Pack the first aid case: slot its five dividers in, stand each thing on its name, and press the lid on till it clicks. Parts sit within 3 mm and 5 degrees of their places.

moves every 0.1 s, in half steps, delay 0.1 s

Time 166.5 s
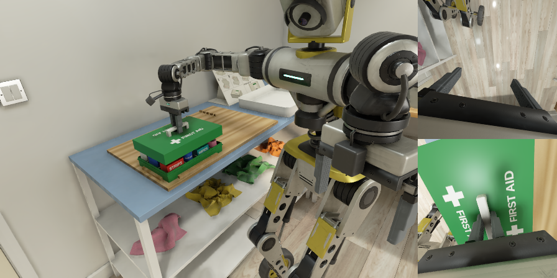C526 R458600464500600500428501569015e489545529 L545573319500600500545500410110e617518310

hold
hold
hold
R500510500
R497524499
R499530498
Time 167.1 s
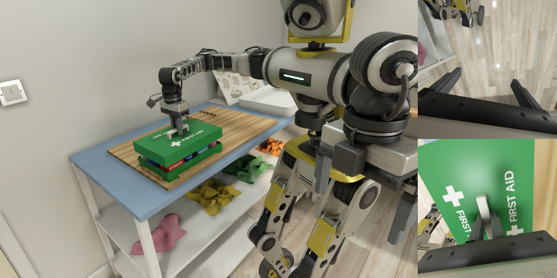C526 R458603464500600500428500569015e489546529 L545573319500600500545500410110e617518310

R500528500500502500500
R500520500
R500516500
R500512500
R500518500
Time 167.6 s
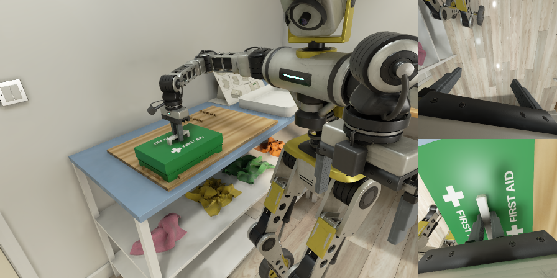C526 R458607464500600500428500570015e489547529 L545573319500600500545500410110e617518310

R502528499
R502536499
R503538501
hold
R503538501
hold
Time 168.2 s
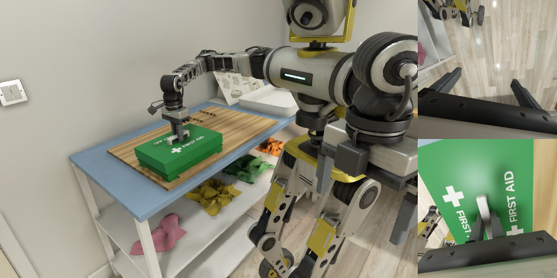C526 R458607464499600499428500570016e489547529 L546573319500600500545500410110e617518310

R503536501
R500526500
R499516498
R499514498
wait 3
R501514497
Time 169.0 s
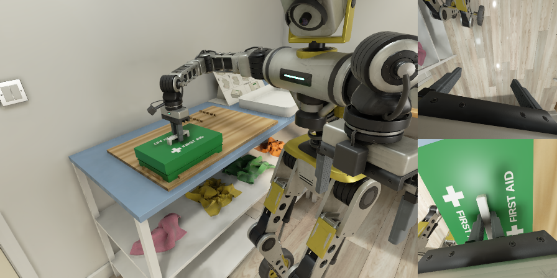C526 R458607464500600499428500570015e489547529 L546573319500600500545500410110e617518310

R501514497502498499500
R504514499502496499500
R504506499498500501500
R504504499499502498500
R503502501499502498500
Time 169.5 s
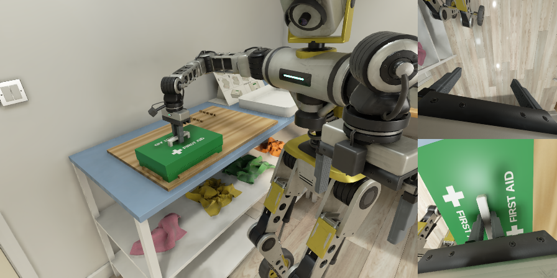C526 R458609464499600500428499569016e489548529 L545573319500600500545500410110e617518310

hold
R501500502501500497500
R499500503501498497500
R498500501
hold
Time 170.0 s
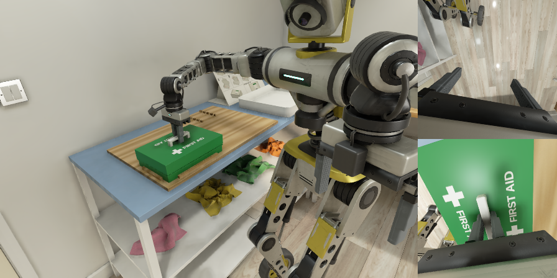C526 R458609464500600499428500569015e489548529 L545573319500600500545500410110e617518310

R497502499502502499500
R497502497502504499500
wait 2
R500506500
R500512500500500500500
R500518500
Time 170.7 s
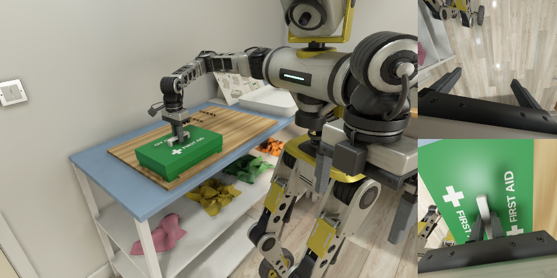C526 R458609464499600500428500570015e489548529 L545573319500600500545500410110e617518310

R500522500
R500528500
R500532500
R500534500
hold
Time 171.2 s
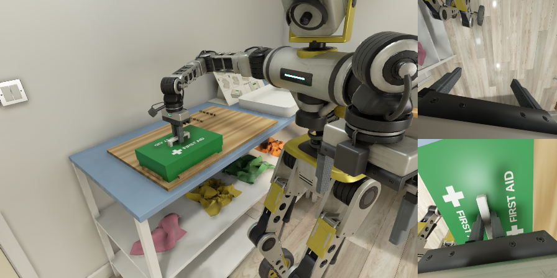C526 R458609464499600500428500569015e489548529 L546573319500600500545500410110e617518310

hold
R500524500
R500514500
R500506500
R499498498
R499494498
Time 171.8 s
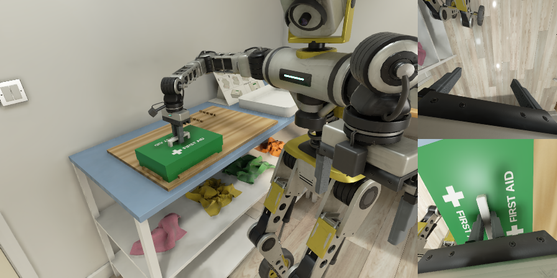C526 R458609464499600500428500569015e489548529 L545573319500600500545500410110e617518310

hold
R499492498
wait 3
R500498500
R500502500499500498525
hold
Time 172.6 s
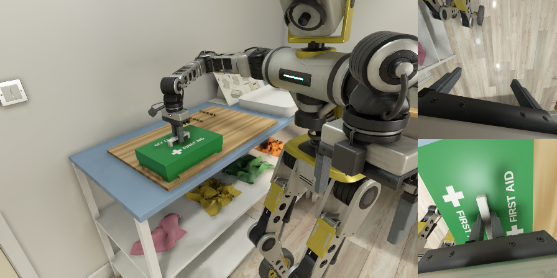C526 R458609464499600499428500569016e489548529 L545573319500600500545500410110e617518310

hold
R501504502502500499500
R503500501
R502486499
R500468500500500500521
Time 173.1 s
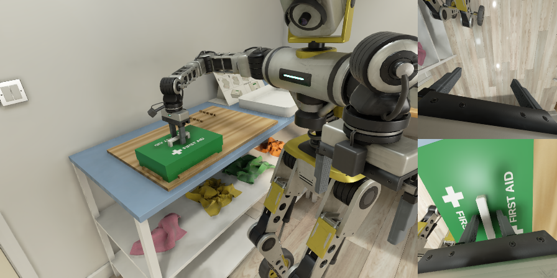C526 R458609464500600500428500569040e489548529 L545573319500600500545500410110e617518310

R502448499
R506434498500500500540
R517430495500500500523
R528432493500500500520
R539438489e500480500 Le498500501
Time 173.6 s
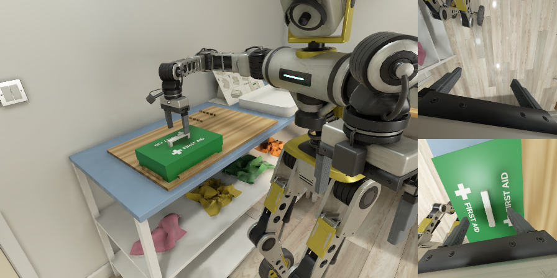C526 R460593463500600500428500569099e489545529 L545573319500600500545500410110e617518310

R544446487499500498507
R539460489
R529474493
R516488496
hold
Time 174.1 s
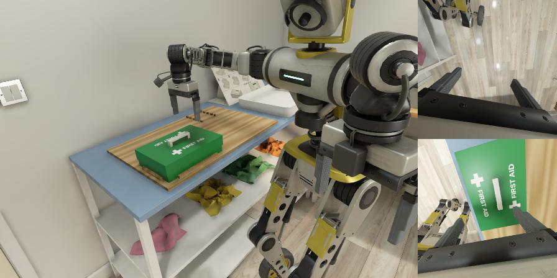C526 R470582460500600499428500569110e489542529 L545573319500600500545500410110e617518310

R500500500
hold
hold
hold
hold
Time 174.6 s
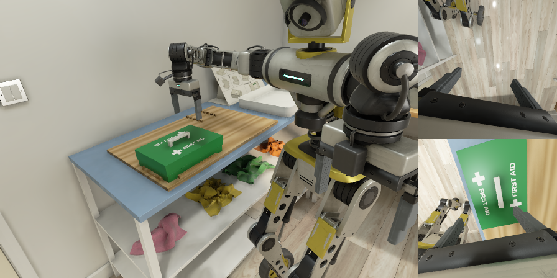C526 R470582460500600500428500569110e489542529 L545573319500600500545500410110e617518310

hold
hold
hold
hold
hold
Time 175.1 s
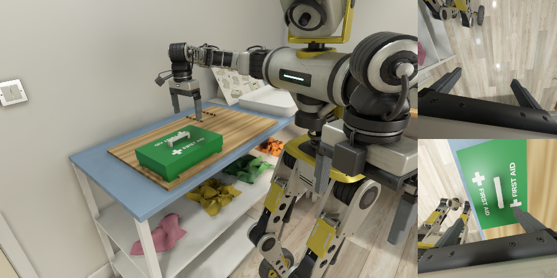C526 R470582460500600500428501569110e489542529 L545573319500600500545500410110e617518310

done
